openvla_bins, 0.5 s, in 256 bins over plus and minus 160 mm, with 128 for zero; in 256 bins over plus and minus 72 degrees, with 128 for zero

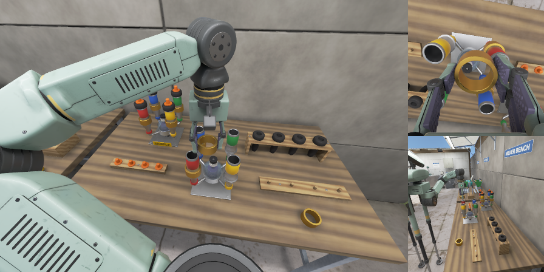R 10 20 436, 0 74 67, -100 0 0, 55. Base. Head 8 42. Camera 593, 0 -74 -67

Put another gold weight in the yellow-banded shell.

184 145 137 128 137 137 99 128 128 128 128 128
